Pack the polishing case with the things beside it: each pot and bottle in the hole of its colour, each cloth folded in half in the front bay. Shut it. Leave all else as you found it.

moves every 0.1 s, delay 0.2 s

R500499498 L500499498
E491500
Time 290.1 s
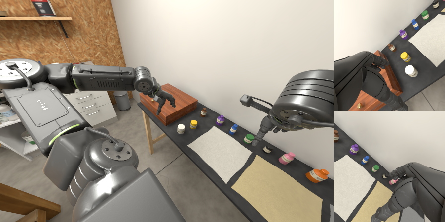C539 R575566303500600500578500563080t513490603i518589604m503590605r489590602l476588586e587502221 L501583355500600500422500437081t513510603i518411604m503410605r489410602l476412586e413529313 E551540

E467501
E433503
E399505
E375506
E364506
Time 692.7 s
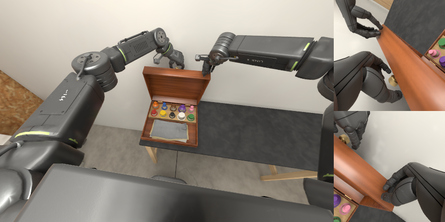C555 R551588373500600500515500599005t512530605i518547606m503548605r489549602l477550592e595529291 L516593391505593537401500515026t513488604i513434606m505463563r492466556l482467550e449549320 E508555

Lt500496500i500506500
Ri500505501 Lt500496500i500506500
Lt500496500i500506500
Ri501504500 Lt500496500i500506500
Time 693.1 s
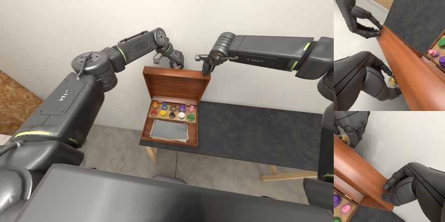C555 R551588373500600500515500599006t512530605i517548605m503548605r489549602l477550592e595529291 L516593391505593537401500515017t513482604i513441606m505463563r492466556l482467550e449549319 E508555

Lt500496500i500506500
Lt500496500i500501499
Ri500502501 Lt500496500
Lt500495499i501510498
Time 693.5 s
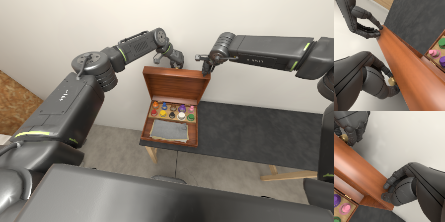C555 R551588373500600500515500599006t512530605i518550605m503548605r489549602l477550592e595529291 L516593391506593537401500515011t513478605i513446606m505463563r492466556l482467550e449549319 E508555

R500502498 Lt501484495i503522493m500500497r500500498l500500499
Ri500502501 Lt503473488i506532485l500500498
Ri500501501 Lt503470486i507533482m500500497r500500497
R500502499 Lt503470486i507533482m500500497l501500498
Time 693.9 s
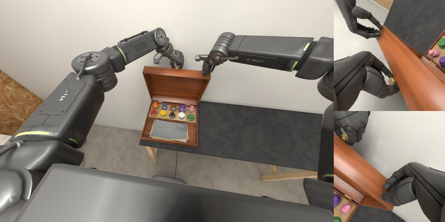C555 R551588372500600500515500599006t512530605i518550605m503548605r489549602l477550592e595529291 L516592391506593537401500515008t513476604i513448606m505463561r492466555l482467549e449549319 E508555

Lr500500498l501500498
Lm500500497r499500498
Ri500501501 Lr499500498l500500498
hold
Lm500500498r500500498l500500498
hold
Ri499501500
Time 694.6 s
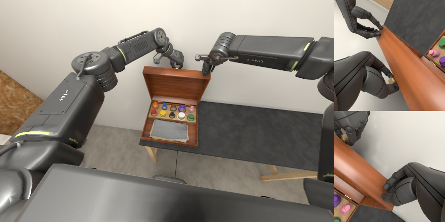C555 R551588373500600500515500599006t512530605i518549606m503548605r489549602l477550592e595529291 L516592391506593537401500515007t513475604i513448606m505463556r491466550l482467545e449549320 E508555

R500502499t500498500i499504500m500502501r500502500l500503500 Lm500500498r500499498l500499499
R500500499t500492500i499510500m500508501r500508500l500506500
R500496499t500487500i499518499m500513500r501510500l500512500
R500489499t500488500i500521499r501510500
R500482498i500518499m500509500r500508500l500509500
